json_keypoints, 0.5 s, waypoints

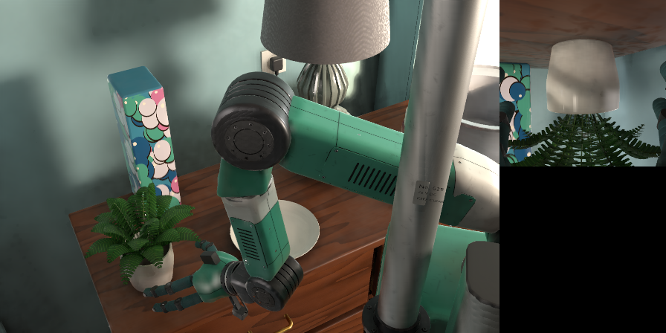R 82 553 63, 27 84 -48, -95 30 0, 126, tips 18 -74 146, 18 73 147, -18 74 147, -18 -74 147. Camera -549 175 854, 76 27 -60, 30 -95 -4
{"arm": {"points": [50.0, 452.6, 120.7, 151.5, 531.0, 63.2, 12.2, 575.2, 63.5], "thumb": [18.4, -73.8, 146.4], "index": [18.4, 73.5, 147.0], "middle": [-18.4, 74.0, 146.5], "ring": [-18.4, -73.6, 146.5]}}

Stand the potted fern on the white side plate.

{"arm": {"points": [70.4, 527.7, 113.7, 171.8, 606.1, 56.1, 32.5, 650.3, 56.4], "thumb": [18.4, -72.8, 146.4], "index": [18.4, 72.5, 147.0], "middle": [-18.4, 71.9, 146.6], "ring": [-18.4, -72.6, 146.5]}}
